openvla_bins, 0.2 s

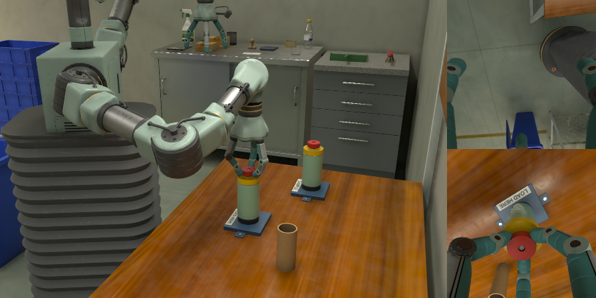R 65 54 1190, 1 93 36, 99 -6 14, 29, tips 0 -22 146, 21 8 146, -17 14 146. L -62 -373 1689, 1 93 36, 6 36 -93, 142, tips 0 82 147, 71 -41 147, -71 -41 147. Base. Camera 635, -1 -93 -36

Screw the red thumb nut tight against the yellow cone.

128 128 128 128 128 128 26 128 116 134 144 132 138 118 139 136 128 128 128 128 128 128 255 128 128 128 128 128 128 128 128 128 128 128 128
